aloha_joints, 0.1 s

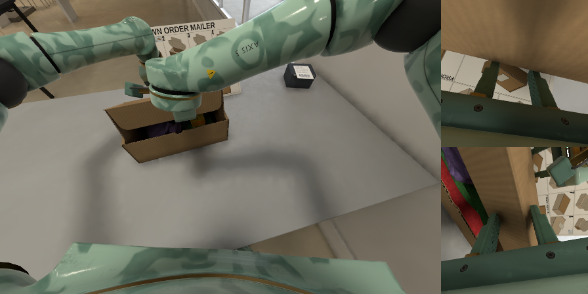R joints 124 -4 -108 101 -142 78 -14, 513 132 197, 67 24 -70, 66 23 72, 44. L joints 105 33 -100 71 114 -83 80, 665 228 114, 24 -6 -97, -29 95 -13, 41. Torso joints 253. Base. Head 3 56. Camera 173 4 475, 56 3 -83, 5 -100 0
[1.837, 0.581, -1.745, 1.231, 1.988, -1.453, 1.391, 0.37, 2.159, -0.072, -1.877, 1.756, -2.479, 1.366, -0.242, 0.40, 0.253, 0.000, 0.000, 0.000, 0.052, 0.980]

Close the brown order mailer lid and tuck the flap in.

[1.835, 0.579, -1.746, 1.232, 1.996, -1.458, 1.385, 0.37, 2.148, -0.068, -1.885, 1.760, -2.491, 1.355, -0.239, 0.43, 0.253, 0.000, 0.000, -0.001, 0.052, 0.979]
